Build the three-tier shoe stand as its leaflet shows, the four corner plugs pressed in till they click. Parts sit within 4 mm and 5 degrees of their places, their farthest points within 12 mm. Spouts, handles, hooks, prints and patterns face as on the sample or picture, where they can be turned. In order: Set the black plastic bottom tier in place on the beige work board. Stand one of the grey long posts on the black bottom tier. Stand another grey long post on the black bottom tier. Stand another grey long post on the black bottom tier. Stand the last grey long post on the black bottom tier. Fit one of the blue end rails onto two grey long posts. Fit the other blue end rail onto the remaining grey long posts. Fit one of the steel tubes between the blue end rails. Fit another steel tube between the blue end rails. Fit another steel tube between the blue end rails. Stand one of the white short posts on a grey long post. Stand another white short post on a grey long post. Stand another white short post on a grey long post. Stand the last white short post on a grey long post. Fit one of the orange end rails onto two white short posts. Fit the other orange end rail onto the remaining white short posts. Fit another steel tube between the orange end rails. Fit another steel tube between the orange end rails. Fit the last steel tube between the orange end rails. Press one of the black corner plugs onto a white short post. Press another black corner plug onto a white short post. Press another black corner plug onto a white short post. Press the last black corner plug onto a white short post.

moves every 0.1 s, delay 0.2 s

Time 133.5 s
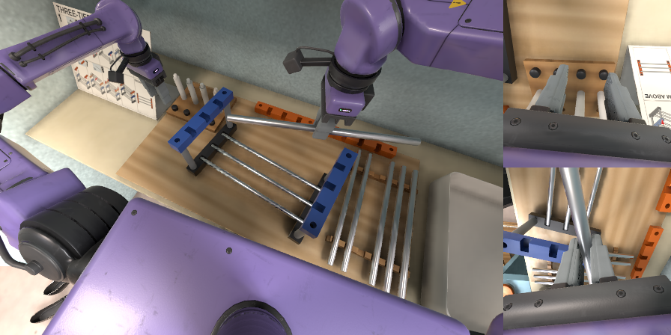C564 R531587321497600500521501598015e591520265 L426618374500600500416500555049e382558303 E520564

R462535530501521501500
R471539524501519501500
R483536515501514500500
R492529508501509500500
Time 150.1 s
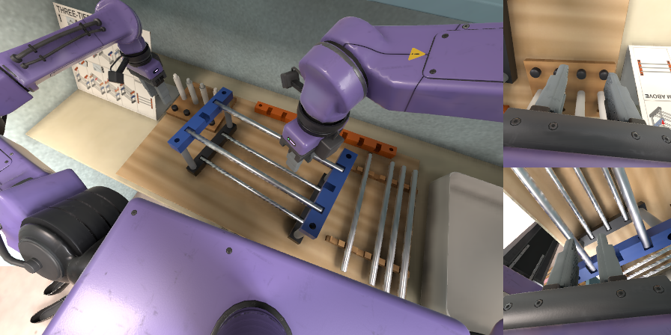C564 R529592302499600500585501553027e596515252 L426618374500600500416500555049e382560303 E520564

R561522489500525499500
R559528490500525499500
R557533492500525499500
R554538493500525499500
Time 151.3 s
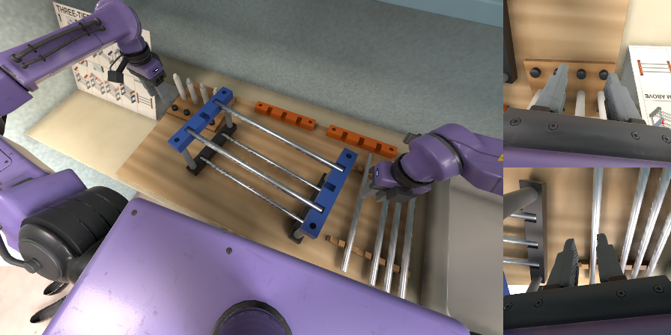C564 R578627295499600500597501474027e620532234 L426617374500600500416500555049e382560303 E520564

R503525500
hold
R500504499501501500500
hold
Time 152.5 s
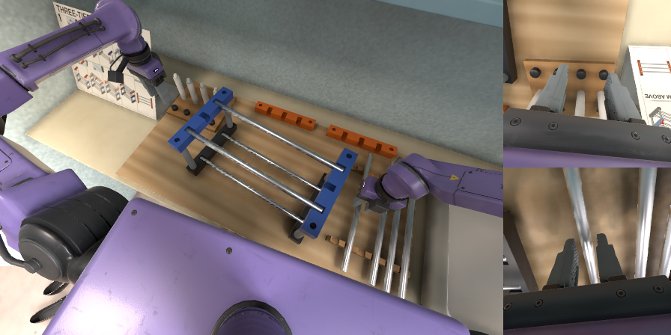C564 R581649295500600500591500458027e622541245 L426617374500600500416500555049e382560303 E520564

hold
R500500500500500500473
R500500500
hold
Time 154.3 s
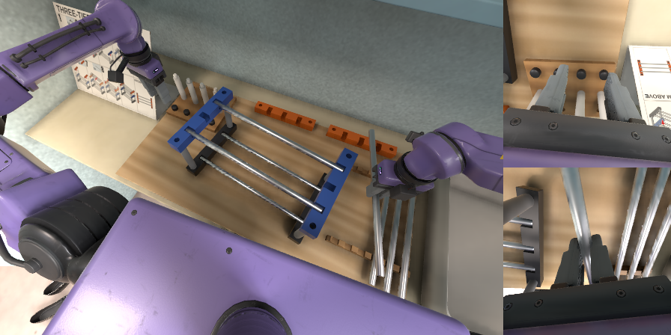C564 R578619298500600501599500485015e618529233 L426617374500600500416500555049e382560303 E520564

R455448519501475500500
R449456519501475500500
R444463519501475501500e470478530
R440472519501475501500
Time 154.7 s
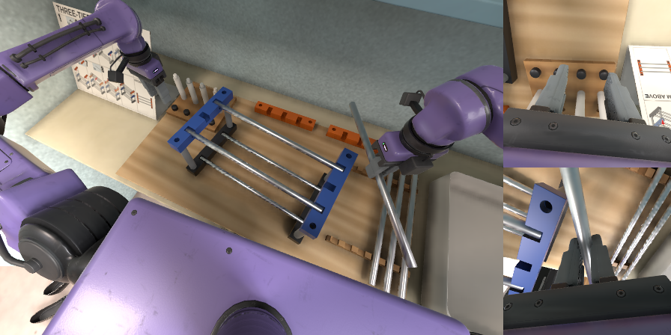C564 R568602303500600502599500510015e613523236 L426617374500600500416500555049e382560303 E520564

R437478519501475501500
R435485519501475501500
R433490519501476501500
R431497519501476502500
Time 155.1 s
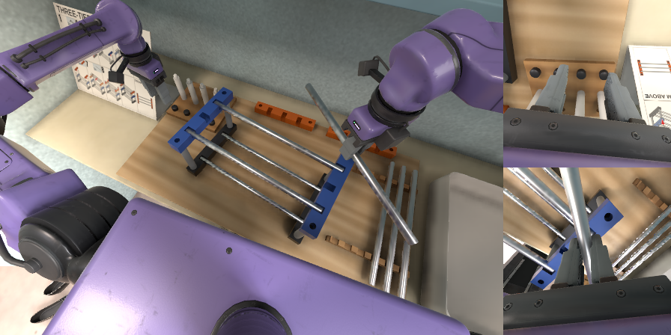C564 R549592309500600502592499539015e603516246 L426618374500600500416500555049e382560303 E520564

R430504519501476502500
R431513518501476502500e454507542
R435521516501478501500
R447530513501481501500
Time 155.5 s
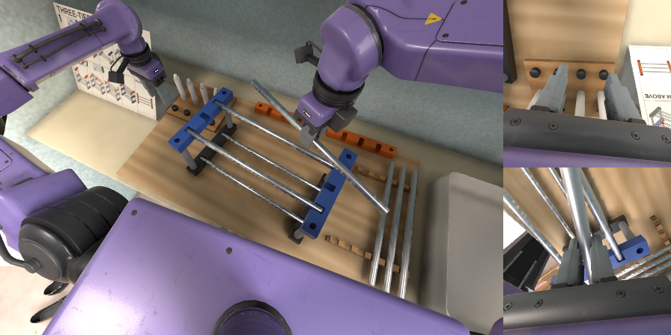C564 R524590316498600503576500565015e586516264 L426618374500600500416500555049e382560303 E520564

R460535510501484501500
R477533506500488501500
R489527503500493501500
R497517501
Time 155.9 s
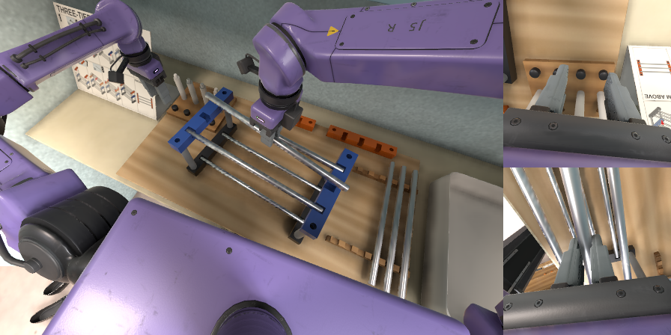C564 R508597320497600502561500579015e576519272 L426618374500600500416500555049e383560303 E520564

R500509500
R500503500501499500500
hold
hold
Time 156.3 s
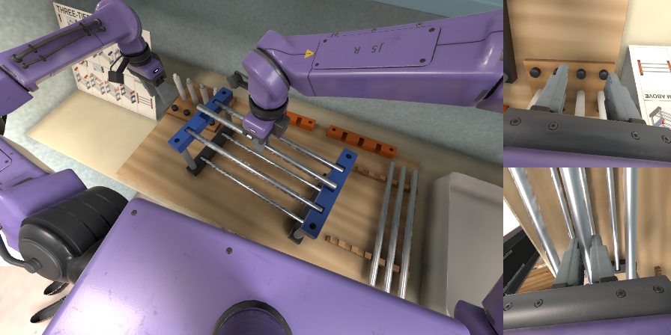C564 R505605321496600502556500583015e574523276 L426618374500600500416500555049e382560303 E520564

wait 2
R500501500
R500503500
R500505500
R500506500
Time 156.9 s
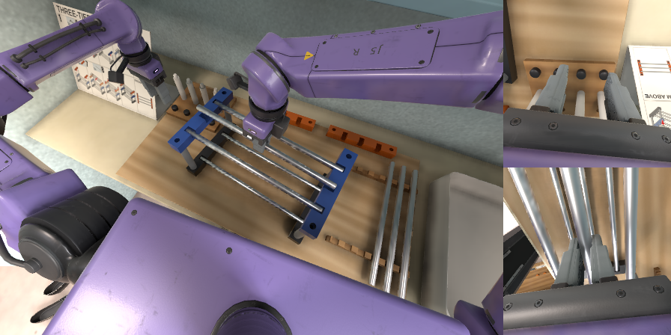C564 R505605321496600503555500583015e574523276 L426618374500600500416500555049e382560303 E520564

R501506500
R501507500
R501507499
R501507499
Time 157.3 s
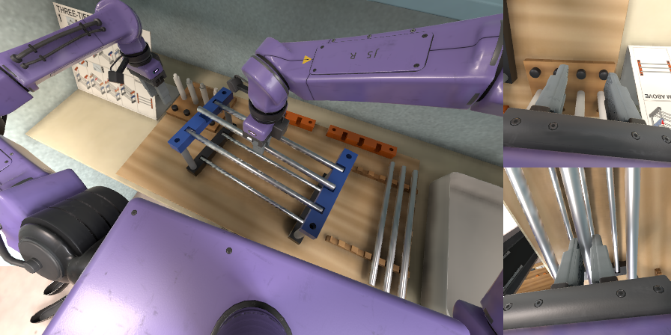C564 R505607321496600503555500583015e574524277 L426618374500600500416500555049e382560303 E520564

R501507499
R501507499499500499500
R500507499
R500506500498500498500
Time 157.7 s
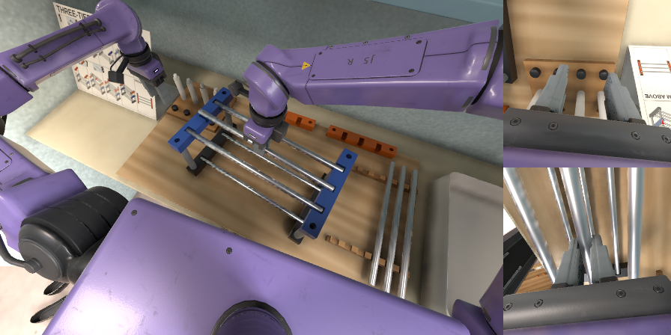C564 R505609321496600502555500583015e574525278 L426618374500600500416500555049e382560303 E520564

R500506500498500497500
R500507500
R501507500499500498500
R501507499
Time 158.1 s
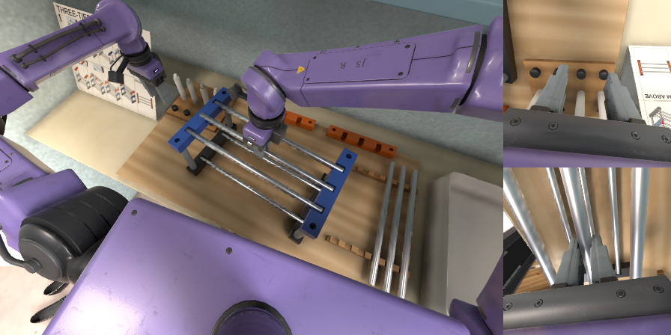C564 R505611321499600501555500583015e572525279 L426618374500600500416500555049e382560303 E520564

R501509499
hold
R501507499
R501504499
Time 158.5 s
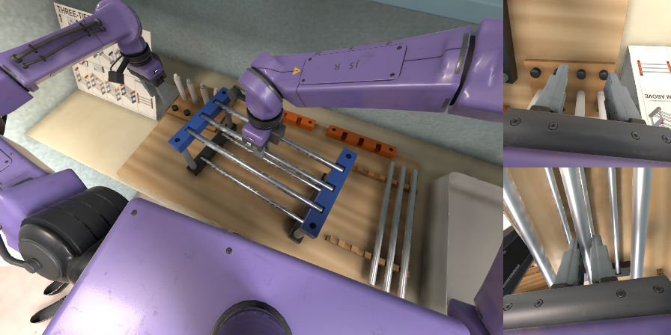C564 R505612321500600500555500583015e571526280 L426618374500600500416500555049e382560303 E520564

R501501500
R501500500
R500500500500500500500
hold
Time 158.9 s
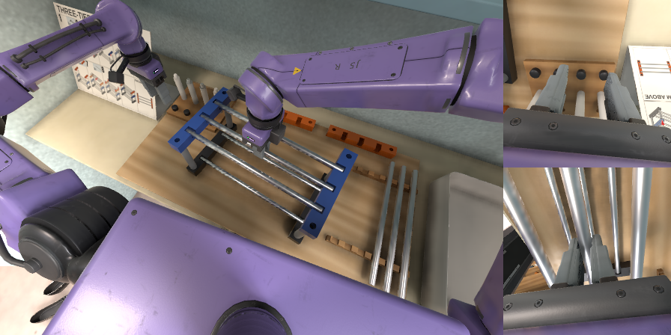C564 R505612321500600500555500583015e571526279 L426618374500600500416500555049e382560303 E520564

hold
hold
R500500499500500500512
hold
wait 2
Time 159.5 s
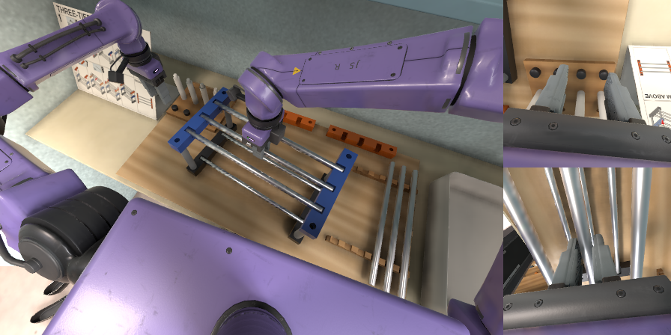C564 R505612321500600500555500583027e571526279 L426618374500600500416500555049e382560303 E520564

hold
hold
R500500500500500500473
hold
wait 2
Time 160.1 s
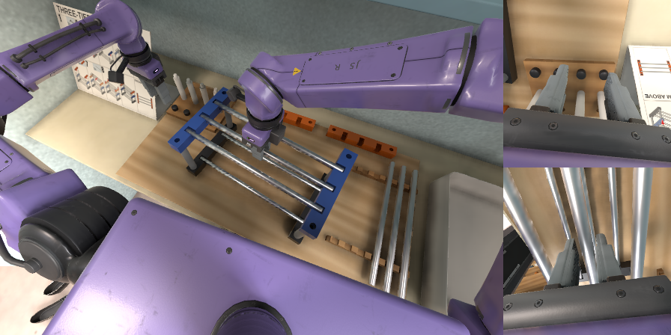C564 R505612321500600500555500583015e571526279 L426618374500600500416500555049e382560303 E520564

R501500501
R502501502
R503502503
R503503503
R503503504500500500500
hold
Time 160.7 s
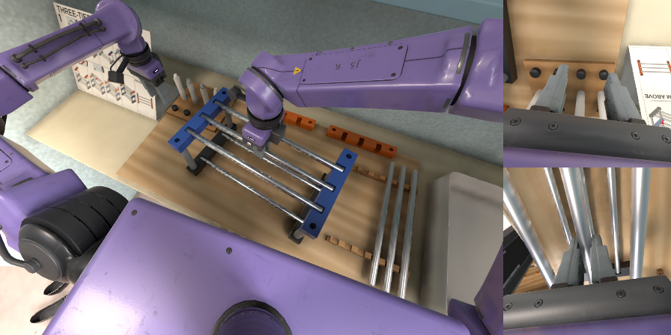C564 R506612321500600500556500583015e571526279 L426618374500600500416500555049e382560303 E520564

hold
R502501502e498497498
R501500501500500500512
hold
